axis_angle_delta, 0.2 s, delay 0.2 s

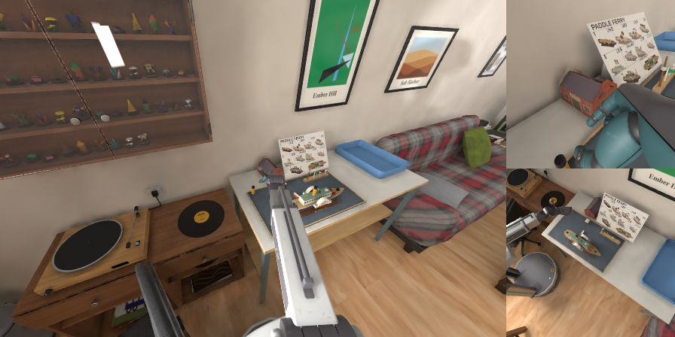R 771 -172 158, 59 37 -72, 53 -85 0, 14, tips 15 24 122, 15 71 123, 6 37 87, -8 31 78, -18 32 70. Base. Camera 37 142 812, 77 -26 -58, -32 -95 0

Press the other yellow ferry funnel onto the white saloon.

position: 0.9 1.3 -7.0; rotation: 0.00 0.16 0.99 2.6; gripper: 1.4; thumb: 0.0 0.0 0.0; index: 0.0 0.0 0.0; middle: 0.0 -0.1 0.1; ring: 0.0 0.0 -0.1; little: 0.1 0.0 0.0
base: 0.0 0.0 0.0
